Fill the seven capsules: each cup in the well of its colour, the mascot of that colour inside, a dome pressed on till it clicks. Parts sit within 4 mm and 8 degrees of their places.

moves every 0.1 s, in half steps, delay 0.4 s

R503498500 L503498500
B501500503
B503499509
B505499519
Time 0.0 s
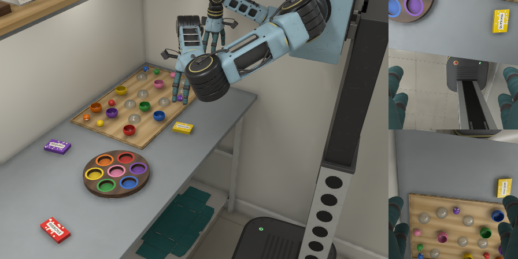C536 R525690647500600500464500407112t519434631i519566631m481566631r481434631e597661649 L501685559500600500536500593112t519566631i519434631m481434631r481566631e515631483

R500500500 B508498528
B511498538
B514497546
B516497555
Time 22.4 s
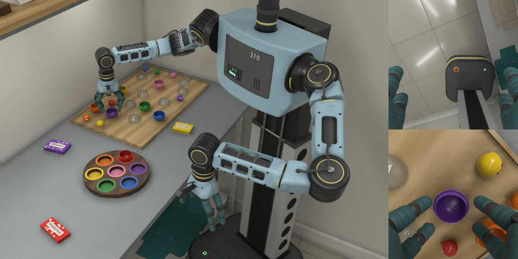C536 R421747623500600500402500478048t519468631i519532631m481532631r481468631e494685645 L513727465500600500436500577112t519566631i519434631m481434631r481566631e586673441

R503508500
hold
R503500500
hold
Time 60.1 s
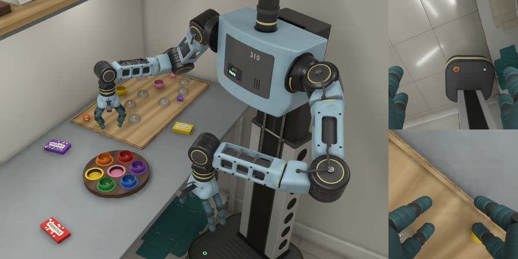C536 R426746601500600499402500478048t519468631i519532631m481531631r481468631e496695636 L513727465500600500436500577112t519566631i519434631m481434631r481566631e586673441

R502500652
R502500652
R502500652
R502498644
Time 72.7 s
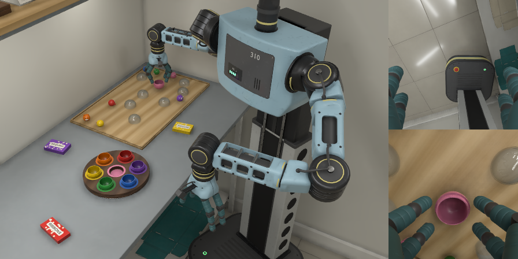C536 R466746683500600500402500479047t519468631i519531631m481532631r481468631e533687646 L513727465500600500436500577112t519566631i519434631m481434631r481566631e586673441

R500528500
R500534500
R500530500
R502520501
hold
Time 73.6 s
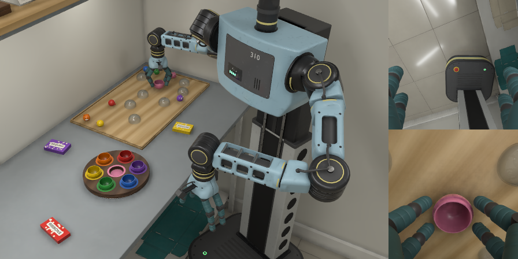C536 R466752684500600500402500479047t519468631i519531631m481532631r481468631e531688645 L513727465500600500436500577112t519566631i519434631m481434631r481566631e586673441

Rt500503500i500496500m500495500r500505500
Rt500503500
Rt499500500
Rt500504499i500495499m500494499r500506499
Rt500507499i500491498m500491498r500509498
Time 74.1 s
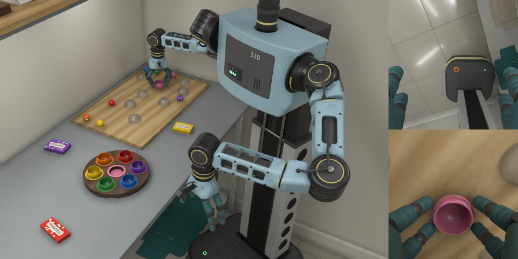C536 R466752684500600500402500479036t519474631i519527631m481527631r481473631e531688645 L513727465500600500436500577112t519566631i519434631m481434631r481566631e586673441

hold
Ri500493499
R503492500
R501478498
R503462500
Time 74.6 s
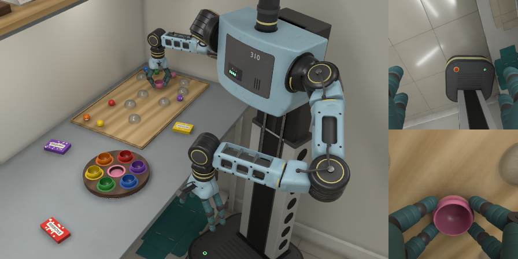C536 R466752684500600500402500479033t519475630i519525630m481525631r481475631e531688645 L513727465500600500436500577112t519566631i519434631m481434631r481566631e586673441

R503450500
R501450491
R498462479500498500500
R494476457
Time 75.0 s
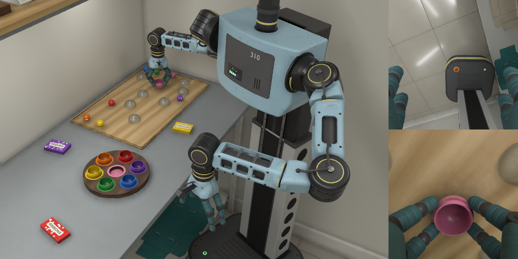C536 R466750684500600500402500479032t519476630i519525631m481524630r481475630e532688645 L513727465500600500436500577112t519566631i519434631m481434631r481566631e586673441

R490488431
R483494404
R479496382
R478498366
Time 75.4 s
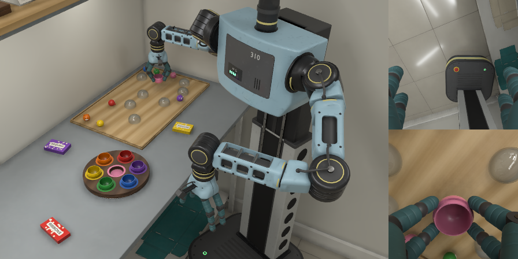C536 R466743682500600500402500478032t519476630i519525631m481524630r481475630e533686646 L513727465500600500436500577112t519566631i519434631m481434631r481566631e585673441

R475498357
R476500355
R474500354
R474500354
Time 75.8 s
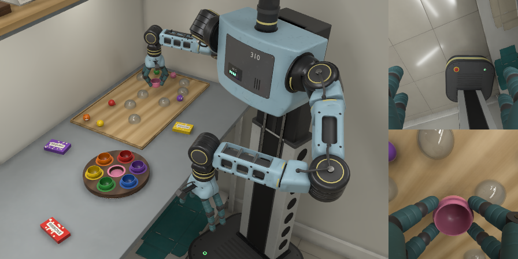C536 R463742665500600501402500478032t519476630i519525631m481524630r481475630e536689642 L513727465500600500436500577112t519566631i519434631m481434631r481566631e585673441

R474498354
R474498354
R474498354
R473498355
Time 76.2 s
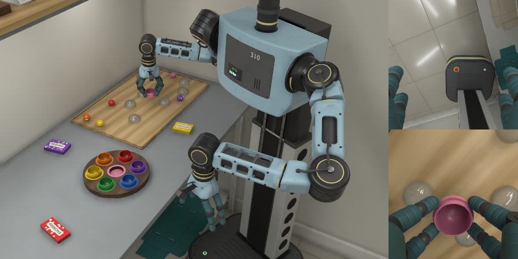C536 R459743645500600501402500478032t519476630i519525631m481524630r481475630e536693639 L513727465500600500436500577112t519566631i519434631m481434631r481566631e585673441

R473498355e436524486
R473498355e427518489
R475498357e415508498
R476500355e403504495
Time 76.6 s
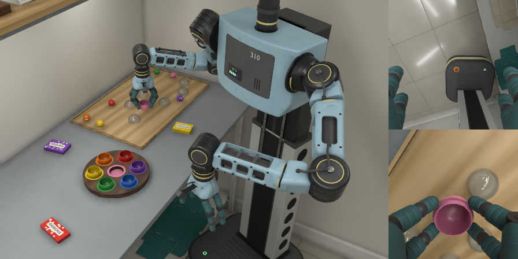C536 R455743620500600501402500478032t519476630i519525631m481524630r481475630e529699634 L513727465500600500436500577112t519566631i519434631m481434631r481566631e585673441

R475500357e394502490
R475500357e386498480
R475500357e390506458
R475498357
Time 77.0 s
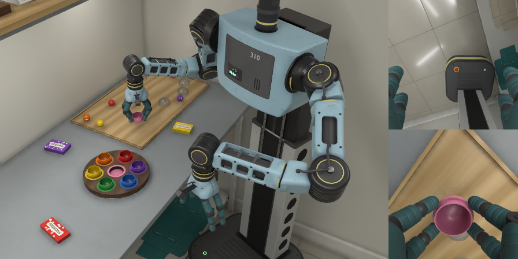C536 R451742600500600501402500478032t519476630i519525631m481524630r481475630e520701633 L513727465500600500436500577112t519566631i519434631m481434631r481566631e586673441

R475498357
R475498357
R473498355497500500500
R474498361
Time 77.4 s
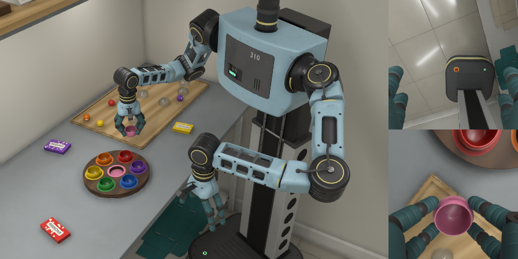C536 R447743577500600501402500478032t519476630i519525631m481524630r481475630e503702630 L513727465500600500436500577112t519566631i519434631m481434631r481566631e586673441

R477496370
R481496393
R486498416
R491498444t499503499i501493498m501494499r501506499
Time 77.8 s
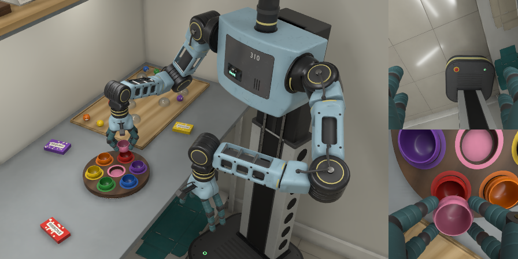C536 R442743552501600501402501478032t519476630i519525631m481524630r481475630e488705610 L513727465500600500436500577112t519566631i519434631m481434631r481566631e586673441

hold
hold
hold
Ri501495499m501495499r501505499
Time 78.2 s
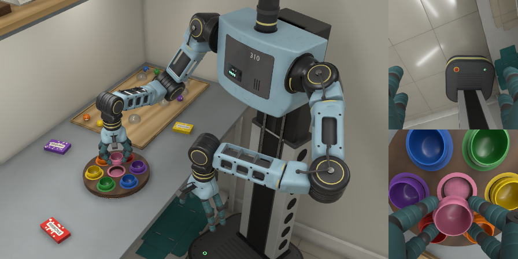C536 R440743537500600501402501478032t519476630i519525631m481524630r481475630e483705598 L513727465500600500436500577112t519566631i519434631m481434631r481566631e586673441

Rt500502500i501497500m501497500r501504500
Ri501497500m501497500r501504500
R502508501i501496499m501496499r501504499
R503520500i501496499m501496499r501504499
R503534500
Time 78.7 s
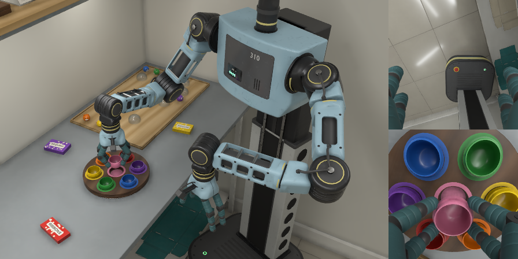C536 R439743536500600500402500478033t518476630i519524631m481524631r481475631e483705596 L513727465500600500436500577112t519566631i519434631m481434631r481566631e586673441

R503542500
R502540501
R502534501
R502522501
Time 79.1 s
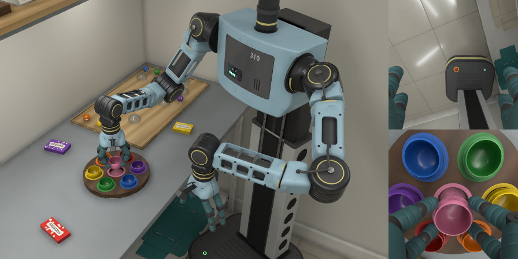C536 R439745535500600500402500478033t518475631i519525631m481525631r481475631e483705596 L513727465500600500436500577112t519566631i519434631m481434631r481566631e586673441

hold
hold
R502502501
hold
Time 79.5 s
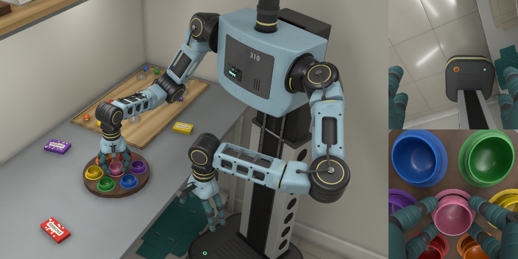C536 R439750535500600500402500478033t518475631i519525631m481525631r481475631e484706596 L513727465500600500436500577112t519566631i519434631m481434631r481566631e586673441

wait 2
Rt500501500i500498500m500498500r500502500
Rt500499500i500501500m500499500r500499500
Rt500498500i500502500m500502500r500498500
Rt500496500i500504500m500504500r500496500
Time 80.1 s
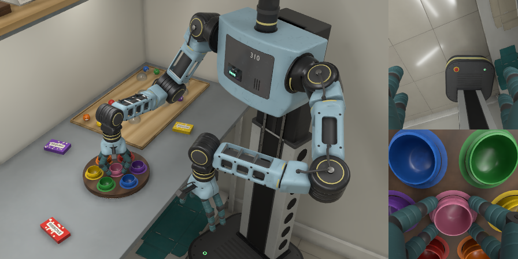C536 R439752535500600500402500478033t518475631i519525631m481525631r481475631e485706597 L513727465500600500436500577112t519566631i519434631m481434631r481566631e586673441

Rt500496500i500505500m500505500r500496500
Ri500504500
Rt500498500
Rr500498500
R500490503t500499500i500501500m500501500
R500474503
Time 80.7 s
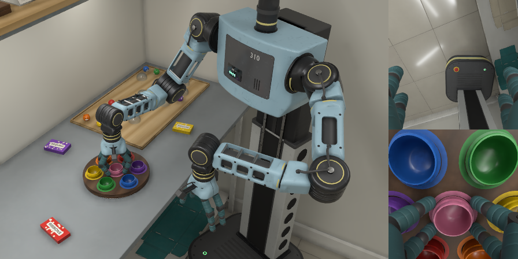C536 R439752535500600500402500478040t518472631i519528631m481528631r481472631e485706597 L513727465500600500436500577112t519566631i519434631m481434631r481566631e586673441

R499464509500502500500t500499500
R495466521500504500500
R488476541500506500500
R480488566500508500500
R469494591500510500500
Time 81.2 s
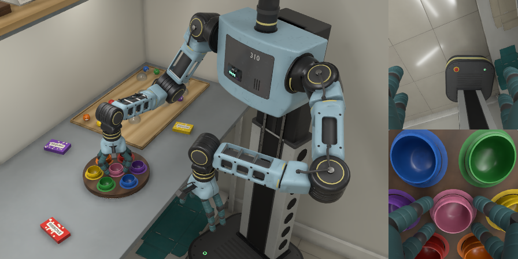C536 R439749536500600500402500478045t518470631i519530631m481530631r481469631e484706597 L513727465500600500436500577112t519566631i519434631m481434631r481566631e586673441

R462498615500510500500
R457498629500510500500
R454498637502508501500
R453498638502508501500
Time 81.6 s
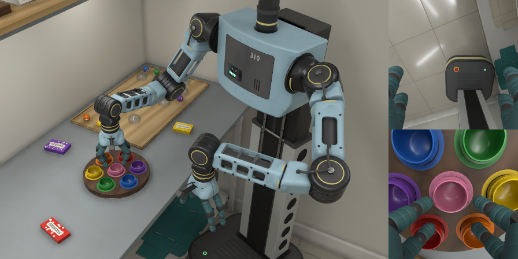C536 R436746544500600500402500482045t518469631i519531631m481530631r481469631e484705602 L513727465500600500436500577112t519566631i519434631m481434631r481566631e586673441

R454498639502508501500
R454498639502510501500
R454498639502510501500
R454498639502510501500
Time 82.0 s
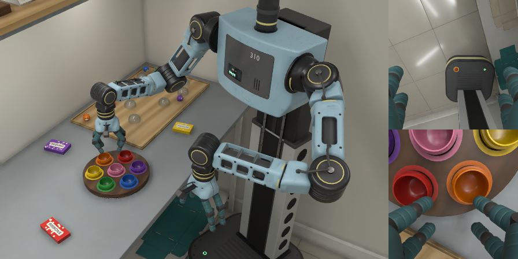C536 R429746564500600499401500487045t518469631i519531631m481531631r481469631e486703615 L513727465500600500436500577112t519566631i519434631m481434631r481566631e586673441

R453498638502508501500
R456498633502508501500
R460498621502508501500
R468498603502510501500
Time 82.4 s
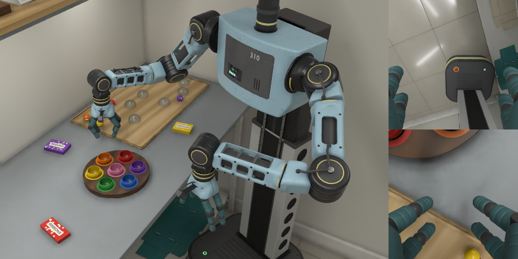C536 R422746586500600499400500492045t518469631i519531631m481531631r481469631e487699625 L513727465500600500436500577112t519566631i519434631m481434631r481566631e586673441

R476498579502510501500
R484498553
hold
hold
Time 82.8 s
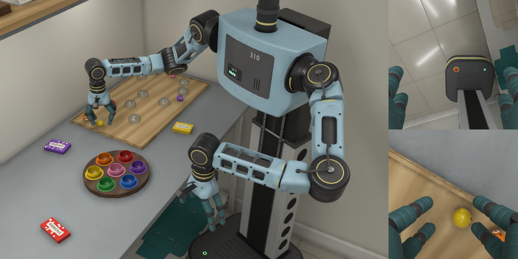C536 R415746603500600499400500496045t518469631i519531631m481531631r481469631e487696630 L513727465500600500436500577112t519566631i519434631m481434631r481566631e586673441

R500498503500502500500
R502498501
hold
hold
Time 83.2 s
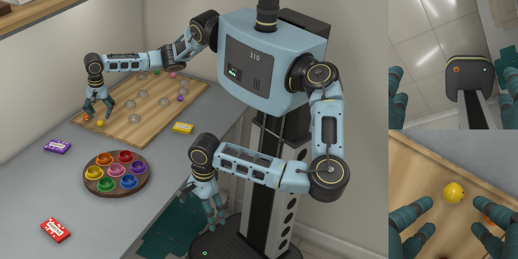C536 R412746612500600500400500499045t518469631i519531631m481531631r481469631e486693632 L513727465500600500436500577112t519566631i519434631m481434631r481566631e586673441

R503516500t500505500i500496500m500496500r500505500
R504532501
R504540501t500501500i500499500m500498500r500502500
R504536501t500504500i500493499m500492499r500507499
R503522500t500499500i500500501m500499500r500501500
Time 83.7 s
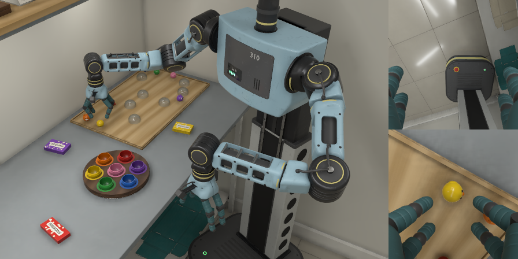C536 R412746612500600500400500500045t518469631i519531631m481530631r481469631e486693632 L513727465500600500436500577112t519566631i519434631m481434631r481566631e586673441

Rt500504499i500495499m500495499r500506499
Rt500500501i500501500m500501500r500499500
hold
Rt500499501
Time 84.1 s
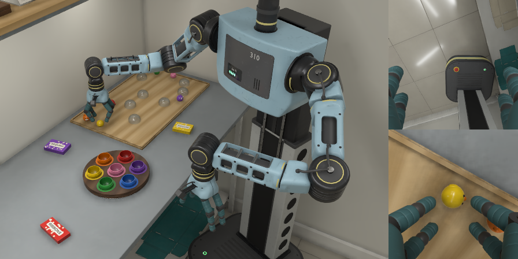C536 R412752612500600500400500500036t518474631i519526631m481525631r481474631e487695631 L513727465500600500436500577112t519566631i519434631m481434631r481566631e586673441

hold
Rt500506499i500495500m500495500r500505500
Ri500490500m500490500r500510500
Rm500494500
Rt500505500i500496500m500496500r500504500
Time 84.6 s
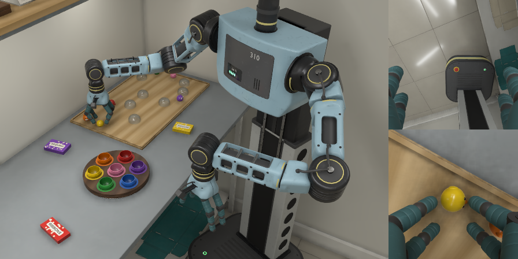C536 R412753612500600500400500500036t518474632i519526631m481525631r481475631e487695631 L513727465500600500436500577112t519566631i519434631m481434631r481566631e586673441

Rt500501500i500499500
Rt500504499i500495498m500494498r500504498
R502498501t500505498i500492497m500493498r500506498
R502486501t500506498i500491497m500493498r500507498
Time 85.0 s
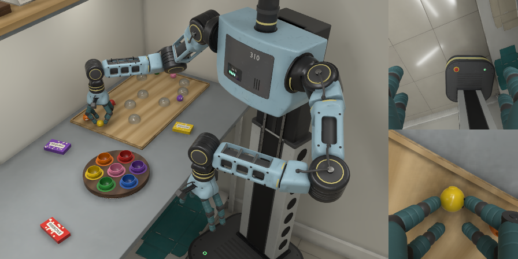C536 R412753612500600500400500500024t518479631i519520631m481518631r481483631e487695631 L513727465500600500436500577112t519566631i519434631m481434631r481566631e586673441

R502470501
R503456500
R504448498
R504456488502496501500
R505466472500494500500
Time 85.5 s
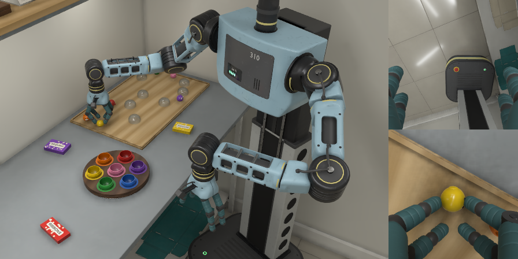C536 R412753612500600500400500500023t518480631i519519631m481513629r481487629e487695631 L513727465500600500436500577112t519566631i519434631m481434631r481566631e586673441

R506480447500492500500
R509490423500492500500
R512496398500492500500
R512498381500492500500
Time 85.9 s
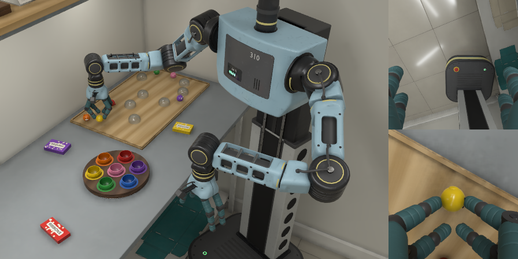C536 R412745611500600500400500499023t518480631i519519631m481511629r481490629e486693632 L513727465500600500436500577112t519566631i519434631m481434631r481566631e586673441

R514498370500490500500
R515498366500490500500
R516498364498490499500
R516498364498490499500
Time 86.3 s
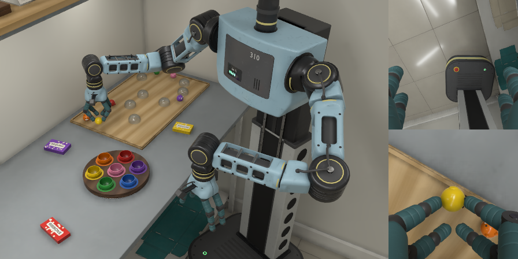C536 R413744599500600500400500495023t518480631i519519631m481511629r481490629e484695627 L513727465500600500436500577112t519566631i519434631m481434631r481566631e586673441

R514498363497490500500
R514498363499492502500
R513498364499492502500
R515496366499492502500
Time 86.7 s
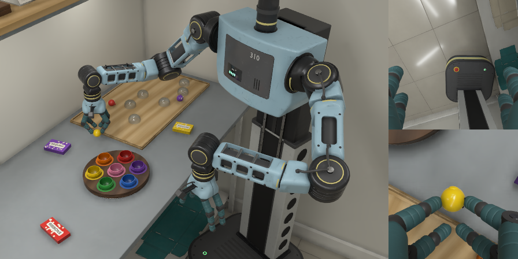C536 R416744578500600501401500490023t518480631i519519631m481511629r481490629e479698617 L513727465500600500436500577112t519566631i519434631m481434631r481566631e586673441

R514496374497490500500
R513496389497490500500
R511498412497490500500
R508498437499492502500
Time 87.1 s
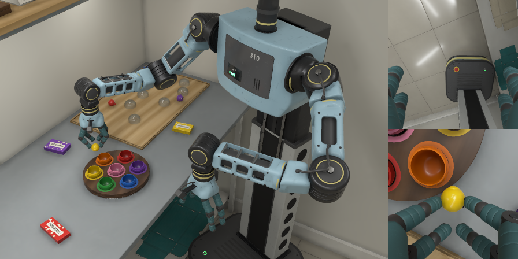C536 R417744557500600501401500486023t518480631i519519631m481511629r481490629e475699604 L513727465500600500436500577112t519566631i519434631m481434631r481566631e586673441

R505498462
R504498481500496500500
R502498494
hold
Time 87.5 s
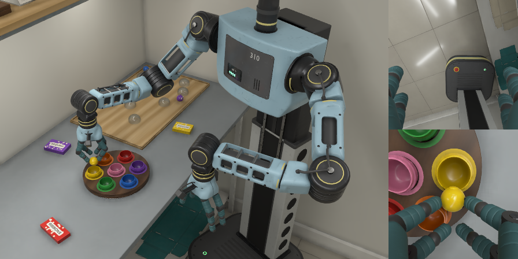C536 R419744540500600500402500480023t518480631i519519631m481511629r481490629e473698593 L513727465500600500436500577112t519566631i519434631m481434631r481566631e586673441

hold
hold
R502504497515500503500
R503508492530500507500
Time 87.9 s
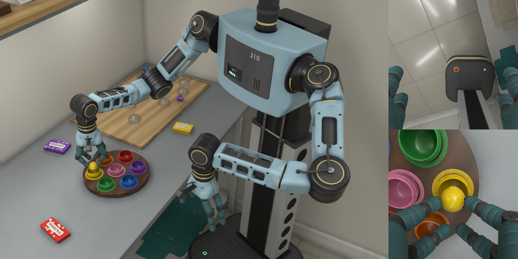C536 R420744536500600501402500478023t518480631i519519631m481511629r481490629e473698591 L513727465500600500436500577112t519566631i519434631m481434631r481566631e586673441

R504510488542500510500
R505508486548500512500
R505504489548500512500
R504500491548500512500
R505498493536500508500
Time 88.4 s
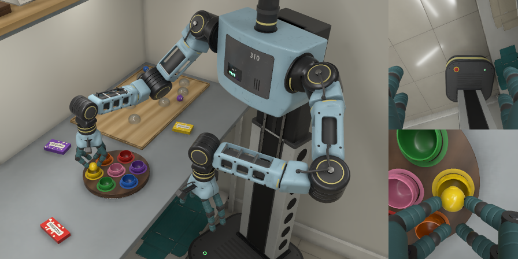C536 R420745536499600509402501478023t518480631i519519631m481511629r481490629e472697587 L513727465500600500436500577112t519566631i519434631m481434631r481566631e586673441

R502496497
hold
hold
hold
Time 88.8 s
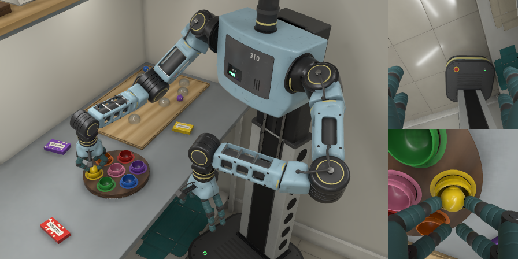C536 R420746535493595531402500478023t518480631i519519631m481511629r481490629e470694579 L513727465500600500436500577112t519566631i519434631m481434631r481566631e586673441

hold
Rt500503500i500496499
Rt500499500i500499500
Rt500498500i500502500m500502500r500498500
